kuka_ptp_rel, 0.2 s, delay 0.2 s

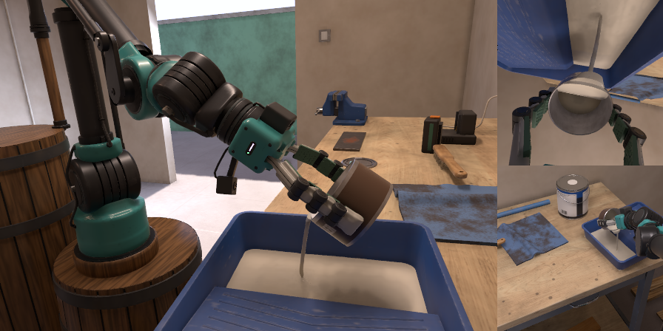R joints 27 -2 124 34 41 -43, 793 -229 125, 84 0 -55, 0 100 0, 89. Camera 834 -647 306, -37 88 -30, 93 37 -6

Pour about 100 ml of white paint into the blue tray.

PTP_REL {A1 0.18, A2 0.23, A3 1.34, A4 2.23, A5 -1.27, A6 -1.89}
GRIP(76.0)
